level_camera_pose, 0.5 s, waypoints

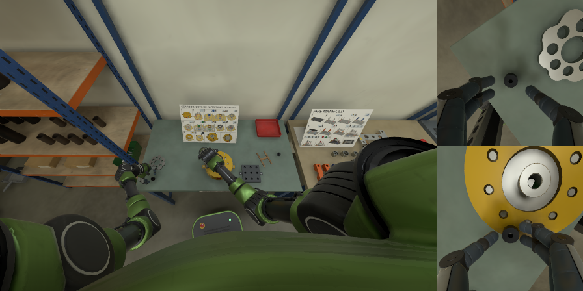R -81 920 394, 0 100 0, 45 0 -89, 32, tips 0 -27 144, 12 22 146, -12 22 146. L -455 957 302, -2 100 -4, 56 5 83, 48, tips 0 33 145, 12 -32 146, -12 -32 146. Base. Head -11 60. Camera 1828, 0 87 50, 100 0 0
R480730349500600500545500411032t500500500i500500500m500500500 L386739325498600496556505583048t500500500i500500500m500500500 B500500500 E500500

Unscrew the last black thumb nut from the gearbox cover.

R480730348500600500544500410035t500500501i500504500m500505500 L386739325498600496556505582048
